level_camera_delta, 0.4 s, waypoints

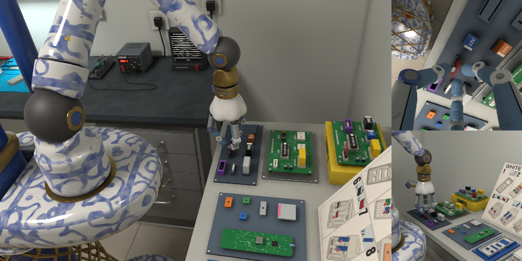R 29 579 721, 1 100 0, 97 -1 -23, 19, tips 0 -18 147, 15 8 146, -15 9 146. Base. Camera 629, -7 59 80, 99 11 0

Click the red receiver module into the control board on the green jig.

R500518499t500501499i500501500m500500500 B500500500
